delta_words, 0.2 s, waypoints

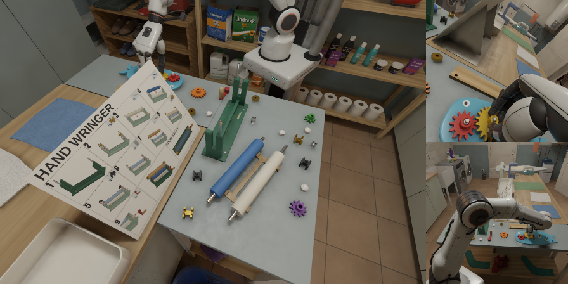R -248 538 784, 3 100 -2, -52 0 -86, 11, tips 22 50 177, 34 82 179, 8 82 178, -14 61 79, -31 60 72. Base. Camera 593, 0 81 59, 100 0 0

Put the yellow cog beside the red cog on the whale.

R down 5 tipaway 0 open 1t499499500i500501500m500501500r500500500l501499501 B500500500
